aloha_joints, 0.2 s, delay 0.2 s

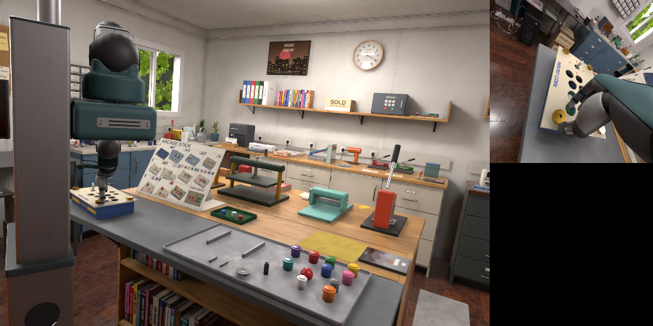R joints -79 67 125 -49 0, 120 400 80, 0 0 -100, 19 98 0, 19, tips 12 21 124, 15 68 125, 6 43 74. Torso joints 860. Base. Camera -137 -836 452, 58 80 -16, 82 -57 9
[-1.385, 1.168, 2.181, -0.853, 0.001, 0.20, 0.012, 0.021, 0.124, 0.015, 0.068, 0.125, 0.006, 0.043, 0.074, 0.860, 0.000, 0.000, 0.000]

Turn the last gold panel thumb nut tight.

[-1.448, 1.173, 2.214, -0.897, 0.000, 0.16, 0.017, 0.026, 0.124, 0.015, 0.069, 0.125, 0.006, 0.043, 0.074, 0.860, 0.000, 0.000, 0.000]
